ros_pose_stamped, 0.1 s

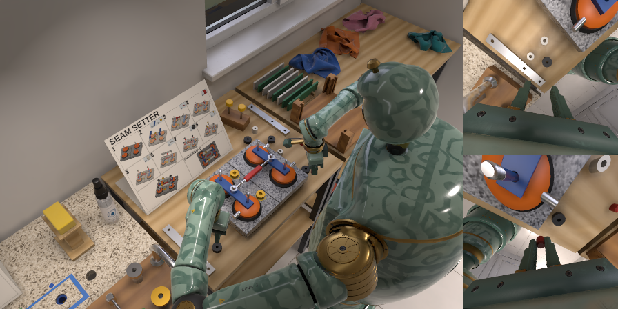R 239 -241 86, -16 -10 -98, 51 -86 0, 17. L 403 191 143, -1 0 -100, -96 -27 1, 40. Base. Camera 114 613 1123, 30 -57 -77, -87 -49 2
right_pose: {position: {x: 0.2387, y: -0.2408, z: 0.0862}, orientation: {x: 0.960, y: 0.263, z: -0.092, w: 0.026}}
right_gripper: {position: 0.0166}
left_pose: {position: {x: 0.4029, y: 0.1913, z: 0.1432}, orientation: {x: 0.796, y: -0.605, z: -0.005, w: 0.003}}
left_gripper: {position: 0.0397}
base: {forward: 0.0000, left: 0.0000, turn_left: 0.000}

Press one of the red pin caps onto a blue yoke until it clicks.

right_pose: {position: {x: 0.2561, y: -0.1937, z: 0.0987}, orientation: {x: 0.960, y: 0.262, z: -0.095, w: 0.025}}
right_gripper: {position: 0.0088}
left_pose: {position: {x: 0.4030, y: 0.1915, z: 0.1430}, orientation: {x: 0.796, y: -0.605, z: -0.004, w: 0.003}}
